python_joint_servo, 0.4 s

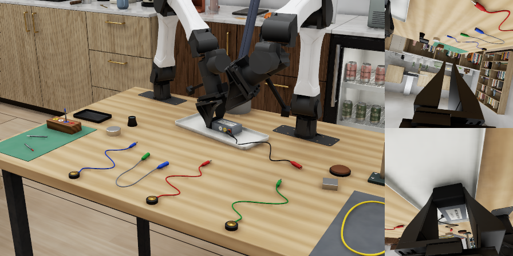R joints 69 13 113 32 84 -14, 185 39 20, 3 37 -93, -99 11 1, 48. L joints -8 -3 107 65 36 -72, 359 228 160, 22 -79 -57, 95 32 -6, 13. Camera 1395 962 597, -71 -60 -37, -64 77 -1
right.servo_j([1.198, 0.233, 1.977, 0.565, 1.468, -0.248])
right.gripper.move(0.048)
left.servo_j([-0.144, -0.047, 1.867, 1.135, 0.622, -1.264])
left.gripper.move(0.013)

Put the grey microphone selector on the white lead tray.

right.servo_j([1.198, 0.240, 1.982, 0.548, 1.468, -0.247])
right.gripper.move(0.064)
